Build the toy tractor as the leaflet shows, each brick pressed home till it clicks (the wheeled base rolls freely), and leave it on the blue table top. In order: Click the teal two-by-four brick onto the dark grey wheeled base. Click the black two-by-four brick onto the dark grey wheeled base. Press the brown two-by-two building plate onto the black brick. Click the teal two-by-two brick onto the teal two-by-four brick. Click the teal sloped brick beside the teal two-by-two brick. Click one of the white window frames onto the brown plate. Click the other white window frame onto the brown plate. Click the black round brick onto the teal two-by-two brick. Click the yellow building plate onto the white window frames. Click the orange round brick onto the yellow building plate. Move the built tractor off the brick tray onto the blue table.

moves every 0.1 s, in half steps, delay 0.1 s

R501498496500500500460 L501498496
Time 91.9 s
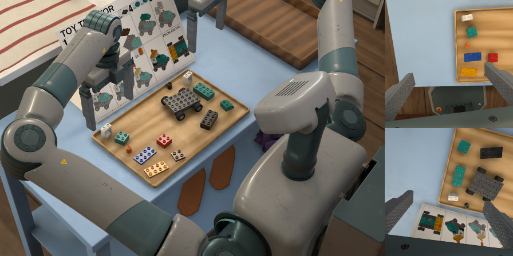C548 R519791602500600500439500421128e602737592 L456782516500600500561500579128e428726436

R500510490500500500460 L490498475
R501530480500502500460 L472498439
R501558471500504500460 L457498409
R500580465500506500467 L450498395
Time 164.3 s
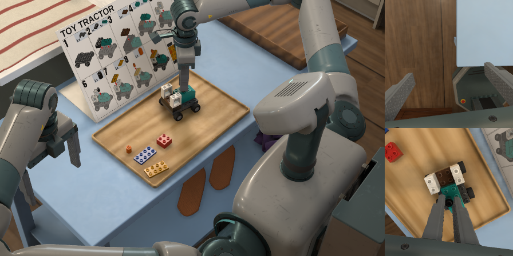C548 R503817576500600500490500599014e586735592 L429781459500600500561500579128e417733377

R502502499
R502504499
R502504499
R500506498
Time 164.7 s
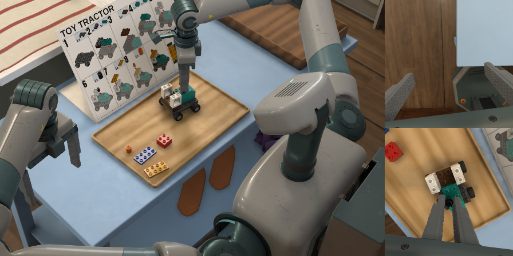C548 R503817576501600500490500599014e586735592 L429781459500600500561500579128e417733377

R500510498
R502512500
R502516500
hold
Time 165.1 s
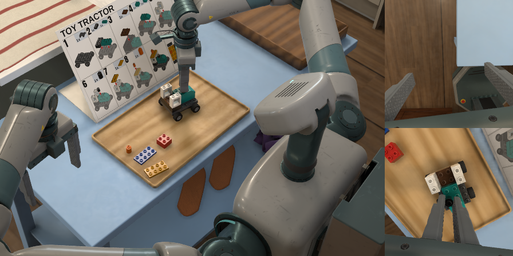C548 R503817576500600500490500599014e586736592 L429781458500600500561500579128e417733377

hold
hold
hold
hold
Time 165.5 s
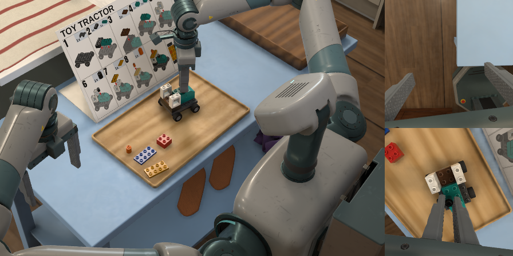C548 R503817576500600500490500599014e586736592 L429781458500600500561500579128e417733377

R503506503
R503498503
R504486501
R502476500e499484496
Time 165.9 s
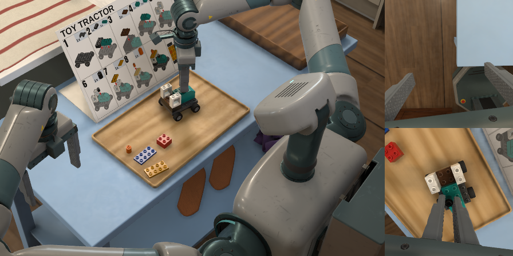C548 R503817576501600500490500599014e586736592 L429781459500600500561500579128e417733377

hold
hold
hold
hold
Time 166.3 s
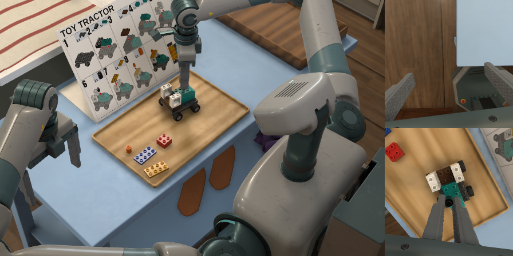C548 R503814576500600500490500599014e586734591 L429781458500600500561500579128e417733377

R500508498
R500512498
R500512498
R500508498
